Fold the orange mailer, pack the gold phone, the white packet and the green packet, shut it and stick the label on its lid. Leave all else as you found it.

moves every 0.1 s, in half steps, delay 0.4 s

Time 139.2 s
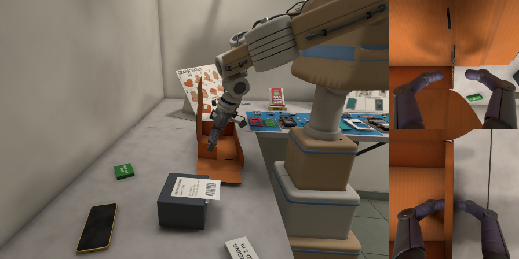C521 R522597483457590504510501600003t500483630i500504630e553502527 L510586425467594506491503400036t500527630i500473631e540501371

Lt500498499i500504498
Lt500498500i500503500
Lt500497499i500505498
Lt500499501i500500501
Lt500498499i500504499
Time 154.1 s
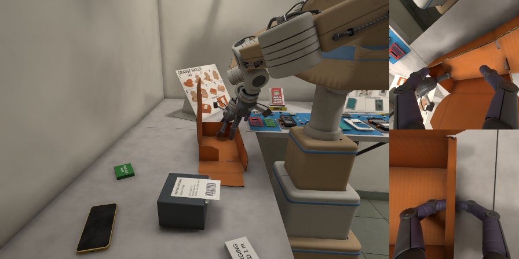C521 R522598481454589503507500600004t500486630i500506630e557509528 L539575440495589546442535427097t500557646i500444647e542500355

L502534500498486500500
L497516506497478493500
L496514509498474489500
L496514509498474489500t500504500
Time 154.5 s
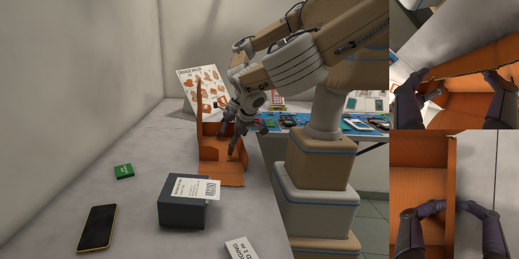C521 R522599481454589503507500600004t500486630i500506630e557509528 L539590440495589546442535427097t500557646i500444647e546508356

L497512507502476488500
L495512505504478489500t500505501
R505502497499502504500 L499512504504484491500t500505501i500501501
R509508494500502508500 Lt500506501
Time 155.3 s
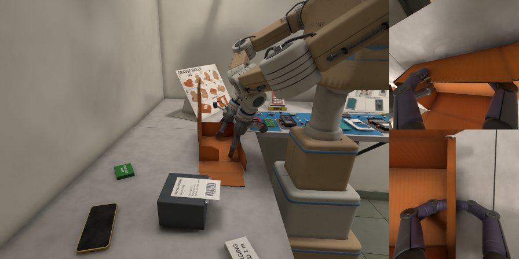C521 R522599481451587504508500600004t500486630i500507630e557509528 L537591442488592538461532413095t500554646i500443646e546511362

R509518496505500519500
R509518496506502523500 Lt500507500
R509518496506502523500 Lt500508500
R500500500498500498500 L500498500500500500500
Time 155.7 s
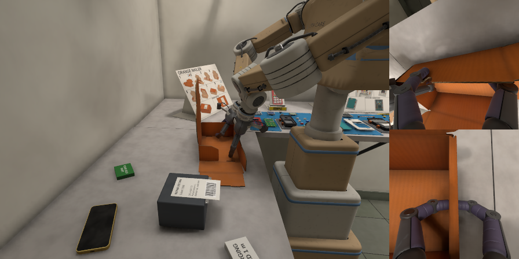C521 R521599481442581507509498600004t500487629i500508629e558511526 L537591442488592539461532413095t500555646i500444646e546511363

hold
hold
Lt500501499i500499500
hold
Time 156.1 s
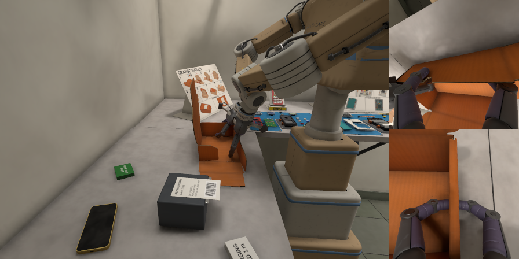C521 R521599481440580507509498600004t500487629i500507630e558512526 L537591442488592538461531413095t500555647i500444647e546511363

R505500497501500504500 L505502497507506497500t500498500
L505500493513518498500t500495501i500504500
L506496491514526501500t500490502i500510501
L508488491514530503500t500486502i500516501
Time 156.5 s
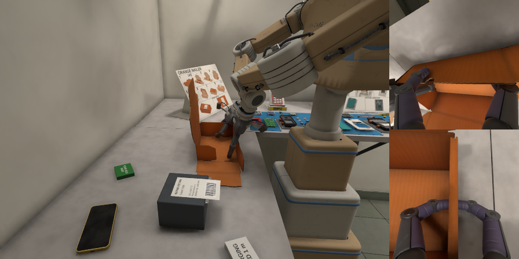C521 R521599481441581507509498600004t500487629i500507630e558512527 L536591443488592538460530413101t500562646i500444647e546511363

R504500499 L509468496509524504500t500498500i500496500
L507440497i500492499
L504420499t500506499
L502410498
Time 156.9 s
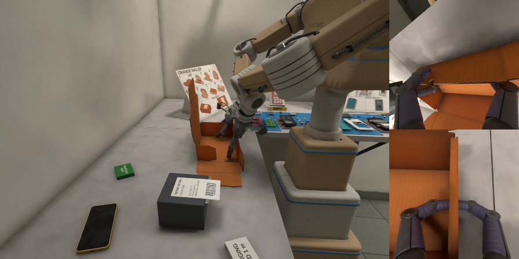C521 R521599481441581507509498600004t500487629i500507630e558512526 L537591441493589544449535421090t500556647i500449647e547510359

L495430495498496500500t500488499i500511499
L485466491494490501500t500484494i500511500
L480494488491486502500t500487496i500512498
L478504486491486502500i500512489
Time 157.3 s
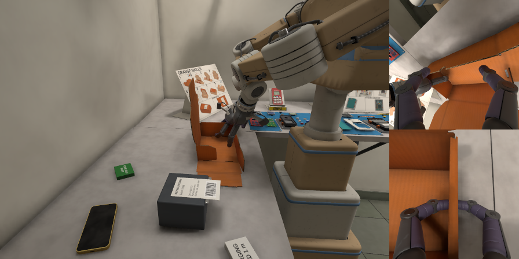C521 R521599481441581507509498600004t500487629i500507630e558512527 L538578441495588547442536427095t500557646i500445647e545505355

L479506484493484503500t500495496i500513484e495488507
L478506486493484505500t500488490i500511487e494490509
L478506486491484504500t500488489i500509493e496496511
L478506486491484502500t500492492i500504498
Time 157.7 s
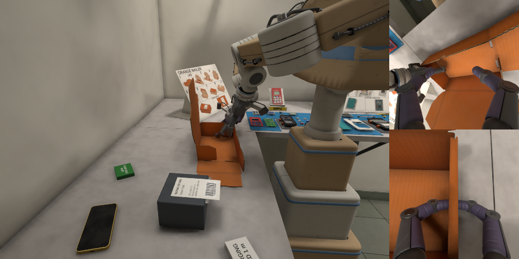C521 R521599481441581507509498600004t500487629i500507630e558512527 L534572438491590543448532421068t500542642i500456646e542499355

L481504484491484502500i500504499
L479504484491484504500t500498499
L478506486491484504500t500502504i500503499
L478506486491484504500t500503504i500508498
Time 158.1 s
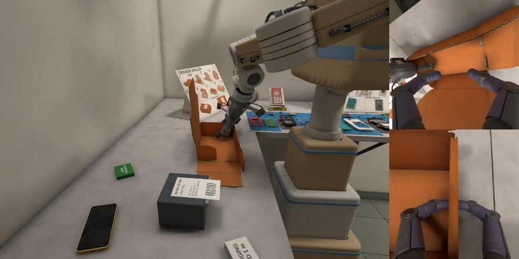C521 R521599481441581507509498600004t500487629i500507630e558512527 L529574435484592536457527414042t500530632i500471631e541498356

L480506486491484504500t500499499i500500501
L480504486493484505500i500499501
L478504486491484504500
L477506483491484502500i500498500
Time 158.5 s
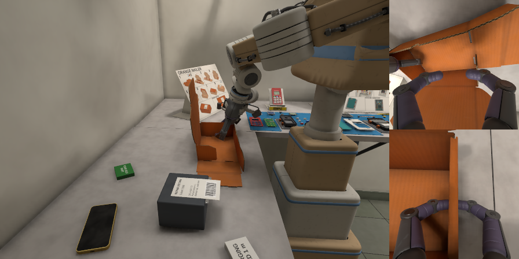C521 R521599481441581507509498600004t500487629i500507630e558511526 L524575431478593528467520408038t500529633i500474630e541497359

L479506484491484502500
L479506484491484504500
L480504486493486505500
L482502488493488503500
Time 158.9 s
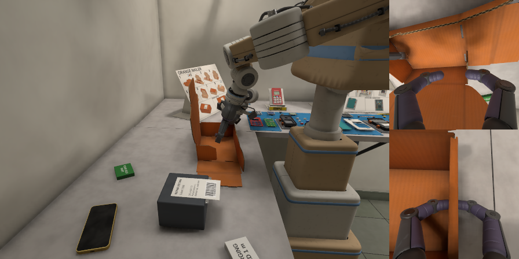C521 R521599481441581507509498600004t500487629i500507630e558511526 L518577428473594520478514403036t500527630i500474631e540497362

L486502489493488503500
L489502492495492503500
L495500495498494502500
hold
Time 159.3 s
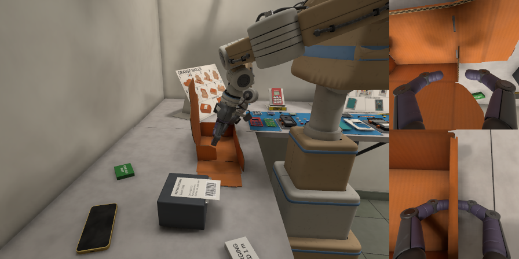C521 R521599481441581507509498600004t500487629i500507630e558511526 L513579424469594511488508401037t500527630i500474631e539497365

L502498500
hold
hold
L502518500500502502500
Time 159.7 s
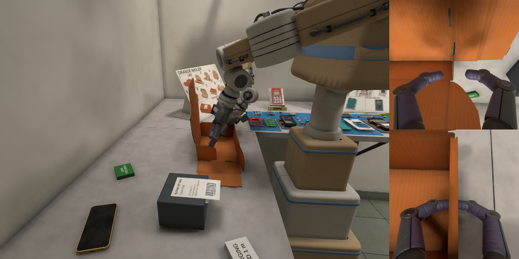C521 R521599481441581507509498600004t500487629i500507630e558511526 L511579423467594507494505400037t500527630i500474631e539497368

L500542502498502502500
L500552502498502502500
L502546502497502504500
L502526500
L502508500
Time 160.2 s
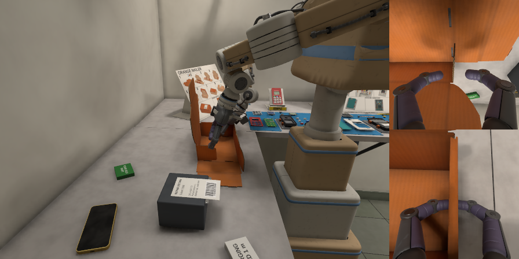C521 R521599481441581507509498600004t500487629i500507630e558511526 L511583423467594507493505400037t500527630i500474631e540498368

hold
Lt500499500i500501500
L502496498t500497499i500505499
Lt500499500i500501500
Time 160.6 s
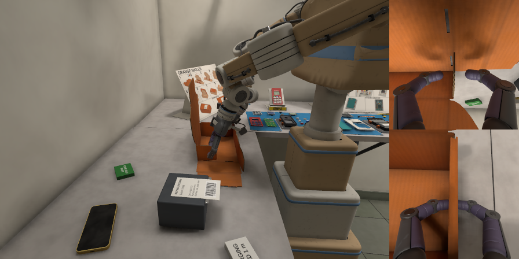C521 R521599481441581507509498600004t500487629i500507630e558511526 L510591423466594505492503400037t500527630i500474631e542503370

Lt500496499i500506498
Lt500497500i500503500
Lt500499499i500504499
Lt500498500i500501501
Lt500499499i500504499
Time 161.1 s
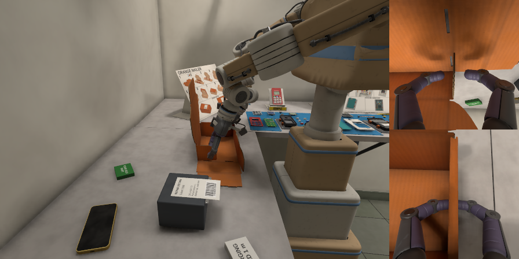C521 R521599481441581507509498600004t500487629i500507630e558511526 L510591423466594505492503400032t500525630i500476630e542503370

Lt500497501i500502501
Lt500499500i500502500
Lt500496499i500506498
Lt500499500i500502500
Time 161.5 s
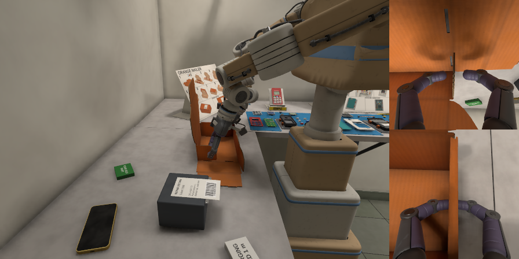C521 R521599481441581507509498600004t500487629i500507630e558511526 L510591423466594505492503400026t500523629i500479630e542503370

Lt500497499i500506498
Lt500501501i500499501
Lt500497499i500504498
Lt500498501i500498502
Lt500498500i500503500
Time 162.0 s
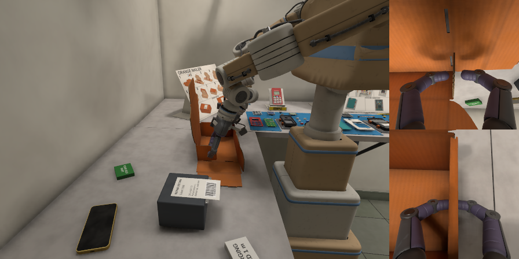C521 R521599481441581507509498600004t500487629i500507630e558511526 L510591423466594505492503400018t500519629i500484629e542503370

Lt500496501i500502502
Lt500496501i500504501
Lt500496501i500504501
Lt500496500i500505500
Lt500496500i500505500
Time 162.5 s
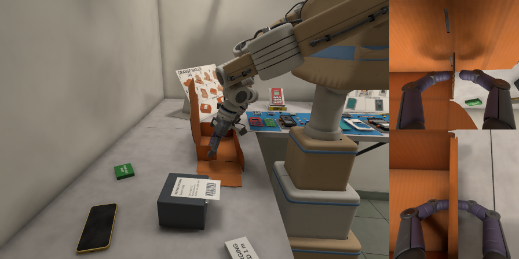C521 R521599481441581507509498600004t500487629i500507630e558511526 L510591423466594505492503400014t500517629i500486630e542503370

Lt500496500i500505500
Lt500496500i500504500
Lt500499499i500503498
Lt500496496i500508494
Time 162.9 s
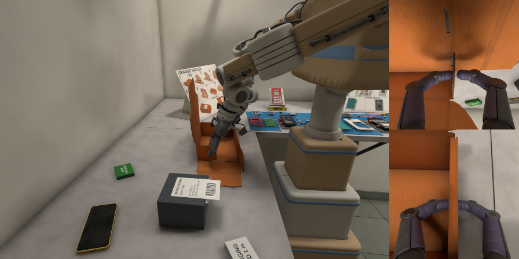C521 R521599481441581507509498600004t500487629i500507630e558511526 L510591423466594505492503400005t500512630i500490631e542503370

Lt500493494i500513490
hold
Lt500492495i500513492
hold
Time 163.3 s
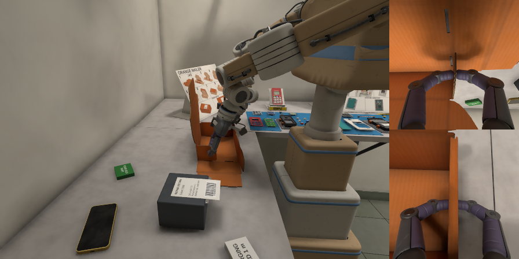C521 R521599481441581507509498600004t500487629i500507630e558511526 L510591423466594505492503400000t500510630i500493631e542503370

hold
L506500499
L510504502
L512508502
L512510500
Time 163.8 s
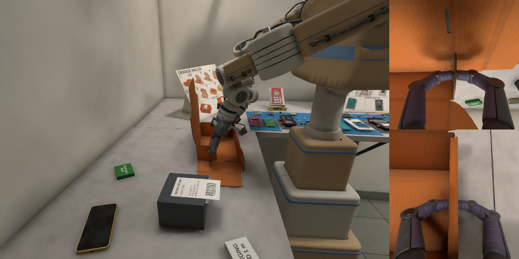C521 R521599481441581507509498600004t500487629i500507630e558511526 L511591424466594506492503400000t500509629i500494630e542503370

hold
L506504499
hold
hold
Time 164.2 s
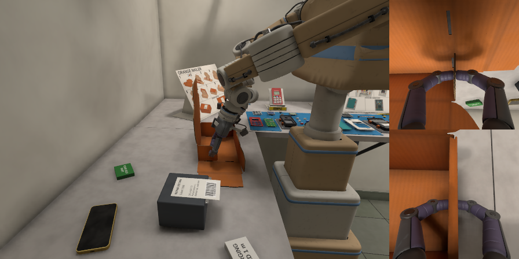C521 R521599481441581507509498600004t500487629i500507630e558511526 L512592424465594506492503400000t500509629i500494630e542504370

hold
R504504499501500506500
R504510499500500508500
R505514497499500508500
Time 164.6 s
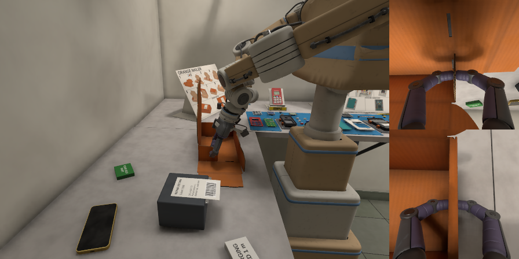C521 R521599481441581507509498600004t500487629i500507630e558511526 L512593424465594505492503400000t500509629i500494630e542505370

R505518495499500508500
R505518495500500508500
hold
hold
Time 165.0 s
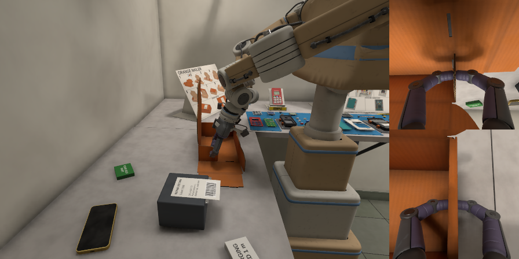C521 R521599481440580506508498600004t500487629i500507630e558511526 L512593424465594505492503400000t500509629i500494630e542505370

hold
R507520495502500513500
R507520495501500516500
R507522495503500519500
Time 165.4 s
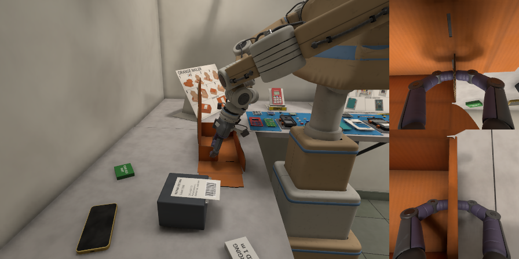C521 R521599481440580506508499600004t500487629i500508630e558511526 L512593424465594505492503400000t500509629i500494630e542505371

R507522495502500521500
hold
hold
hold
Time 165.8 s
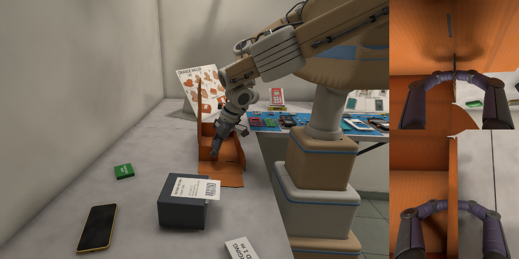C521 R521599481439579505508499600004t500487629i500508629e558511526 L512593424465594505492503400000t500509629i500494630e542505371

R507524495503500525500
R507524495503500529500
R500498500500500500500 L500498500
hold
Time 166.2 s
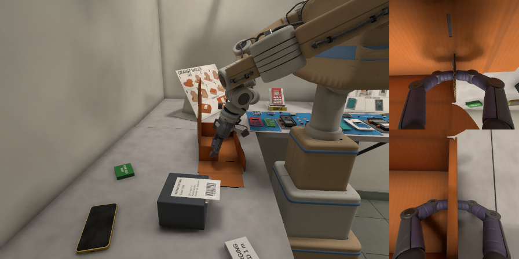C521 R521599481438579505508500600004t500487629i500508630e558511527 L512593424465594505492503400000t500509629i500494630e542505371

L502498502
R496496499501500504500
hold
hold
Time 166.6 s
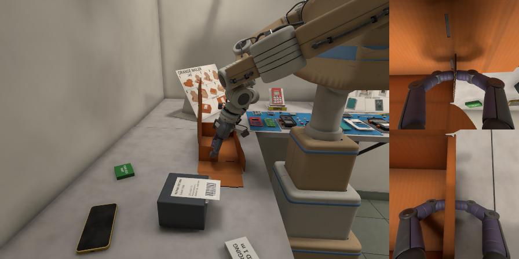C521 R521599481439579505507499600004t500485629i500506629e558510528 L512593424466594506492503400000t500509629i500494630e542505371

R503500494506502511500
R501502492509506506500t500511493i500484489
R500500492509506494500t500504498i500494497
R499496496510506481500t500499500i500501500
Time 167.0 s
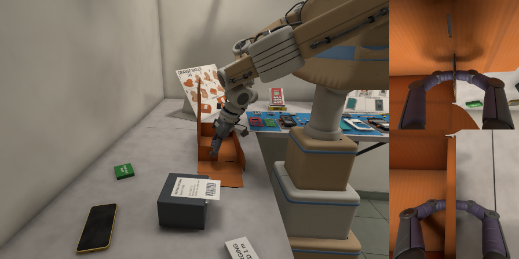C521 R520599481440580505507499600004t500485630i500506630e558510527 L512593424466594505492503400000t500509629i500494630e542505370

R500492498512506480500t500496500i500503500
R502490500513506484500t500494500i500504500
R504486501512506490500t500488501i500515499
R504484501510506492500t500494500i500516499
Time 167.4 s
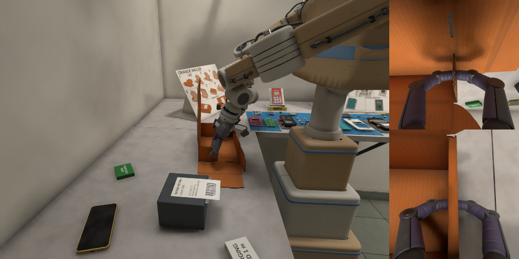C521 R520599480443582510509494599004t500485630i500506630e559513525 L512593424466594505493503400000t500509629i500494630e542505370

R504488501505504495500t500499500i500512500
Ri500503500
hold
Rt500501500
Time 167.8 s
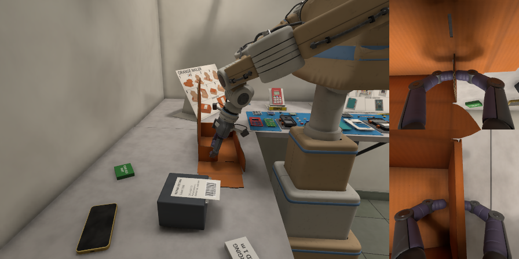C521 R521598480453586518511485598022t500476630i500515630e559515519 L512593424466594505493503400000t500509629i500494630e542505370

R502492500498498498500t500499500i500500501 Lt500491495i500516489
R502466498492496490500t500499500 Lt500486490i500523481
R505438495483494483500 Lt500484489i500525479
R511422496477494479500e473446544
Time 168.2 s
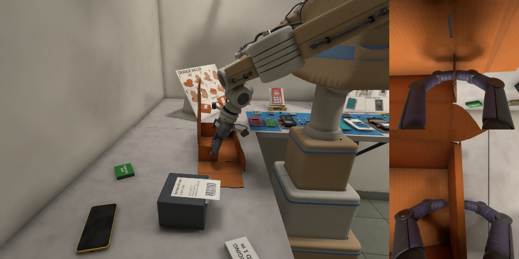C521 R521597480455587520512484598027t500478630i500522630e559515516 L512593424466594505492503400000t500509629i500494630e542505370

R517422495476496477500e469430543
R521442477476500475500e474438528
R522470457477500473500e482456507
R517500466485500483500e488472498
